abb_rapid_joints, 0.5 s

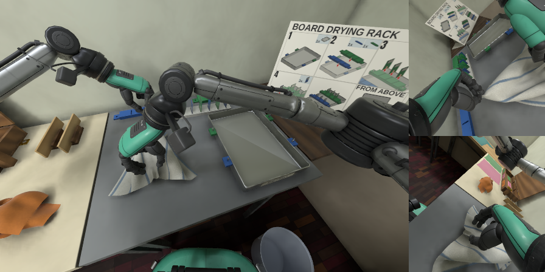R joints 96 15 -77 105 96 -68 -23, 377 143 66, 0 0 -100, -32 95 0, 26, tips 15 26 124, 24 67 126, 6 67 126, -10 40 66, -21 40 59. L joints 86 59 -58 96 105 -76 -39, 559 203 84, -1 -1 -100, -30 95 -1, 0, tips 13 -40 122, 25 -48 125, 5 -54 122, -10 -43 56, -22 -42 51. Torso joints 124. Base. Head 1 32. Camera 215 3 370, 65 2 -76, 2 -100 -1
T_ROB_R: MoveAbsJ [95.8,15.5,-76.9,104.6,95.7,-67.7,-22.6], vmax, fine, tool0;
T_ROB_R: g_MoveTo 25.6;
T_ROB_R: Set_thumb [15.3,26.3,124.4];
T_ROB_R: Set_index [23.9,66.9,125.5];
T_ROB_R: Set_middle [6.0,66.9,125.8];
T_ROB_R: Set_ring [-9.7,40.2,65.9];
T_ROB_R: Set_little [-21.1,39.5,59.1];
T_ROB_L: MoveAbsJ [86.4,58.9,-58.1,96.0,104.8,-75.7,-39.1], vmax, fine, tool0;
T_ROB_L: g_MoveTo 0.0;
T_ROB_L: Set_thumb [13.4,-39.9,122.2];
T_ROB_L: Set_index [24.7,-48.0,124.9];
T_ROB_L: Set_middle [5.5,-54.0,122.5];
T_ROB_L: Set_ring [-10.3,-42.6,55.9];
T_ROB_L: Set_little [-21.8,-41.6,50.7];
Set_torso [123.7];
Set_base [0.0,0.0,0.0];
Set_head [1.4,32.4];

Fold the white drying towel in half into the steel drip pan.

T_ROB_R: MoveAbsJ [95.5,15.5,-77.1,104.3,95.4,-67.5,-23.1], vmax, fine, tool0;
T_ROB_R: g_MoveTo 25.8;
T_ROB_R: Set_thumb [15.3,26.8,124.5];
T_ROB_R: Set_index [23.9,67.0,125.5];
T_ROB_R: Set_middle [6.0,66.9,125.7];
T_ROB_R: Set_ring [-9.8,40.3,65.8];
T_ROB_R: Set_little [-20.9,39.4,59.2];
T_ROB_L: MoveAbsJ [86.1,58.8,-58.2,95.8,104.5,-75.3,-39.4], vmax, fine, tool0;
T_ROB_L: Set_thumb [16.6,-49.5,118.8];
T_ROB_L: Set_index [21.0,-38.9,121.1];
T_ROB_L: Set_middle [5.4,-53.0,122.1];
T_ROB_L: Set_ring [-10.5,-42.3,56.1];
T_ROB_L: Set_little [-21.3,-41.3,50.9];
Set_base [0.1,0.0,0.0];
